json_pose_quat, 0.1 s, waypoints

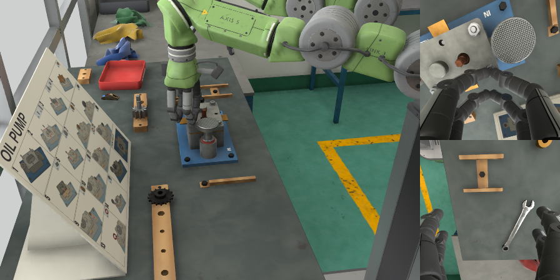R 445 -432 111, 0 0 -100, 100 1 0, 126, tips 18 -74 147, 18 74 146, -18 74 147, -18 -75 147. L 537 -70 90, 0 0 -100, 38 92 0, 0, tips 18 7 146, 18 -7 146, -18 -6 146, -18 6 146. Base. Camera 584 834 606, -10 -84 -54, -99 12 -2
{"right": {"position": [0.445, -0.432, 0.111], "rotation": [0.001, -0.704, -0.710, 0.001], "gripper": 0.126, "thumb": [0.018, -0.074, 0.147], "index": [0.018, 0.074, 0.146], "middle": [-0.018, 0.074, 0.147], "ring": [-0.018, -0.075, 0.147]}, "left": {"position": [0.537, -0.070, 0.090], "rotation": [0.001, -0.195, -0.981, 0.000], "gripper": 0.000, "thumb": [0.018, 0.007, 0.146], "index": [0.018, -0.007, 0.146], "middle": [-0.018, -0.006, 0.146], "ring": [-0.018, 0.006, 0.146]}, "base": [0.000, 0.000, 0.000]}

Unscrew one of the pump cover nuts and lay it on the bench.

{"right": {"position": [0.444, -0.432, 0.111], "thumb": [0.018, -0.074, 0.146], "index": [0.018, 0.074, 0.147], "ring": [-0.018, -0.074, 0.147]}, "left": {"position": [0.538, -0.066, 0.090], "rotation": [0.002, -0.079, -0.997, 0.000], "gripper": 0.001, "thumb": [0.018, 0.008, 0.146], "index": [0.018, -0.006, 0.145], "middle": [-0.018, -0.007, 0.145], "ring": [-0.018, 0.006, 0.145]}}
